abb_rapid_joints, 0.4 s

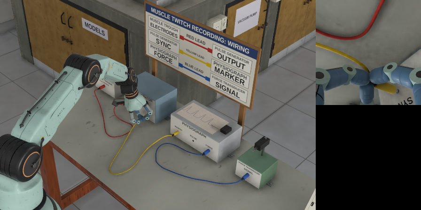R joints -19 61 62 -21 42 25, 652 173 32, 23 -14 -96, 96 16 21, 2, tips 0 -7 134, 9 5 134, -9 3 132. Torso joints 289. Base. Camera -454 -1027 1308, 57 57 -59, 71 -71 1
MoveAbsJ [-18.5,60.7,62.2,-21.4,42.1,24.8], vmax, fine, tool0;
g_MoveTo 1.5;
Set_thumb [0.0,-6.6,133.7];
Set_index [9.2,4.8,133.9];
Set_middle [-8.9,2.8,131.7];
Set_torso [288.7];
Set_base [0.0,0.0,0.0];

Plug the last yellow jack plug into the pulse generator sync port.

MoveAbsJ [-18.5,64.5,53.8,-20.3,47.1,27.4], vmax, fine, tool0;
g_MoveTo 0.1;
Set_thumb [0.0,0.3,128.7];
Set_index [0.2,-0.6,126.9];
Set_middle [-1.5,0.5,127.3];
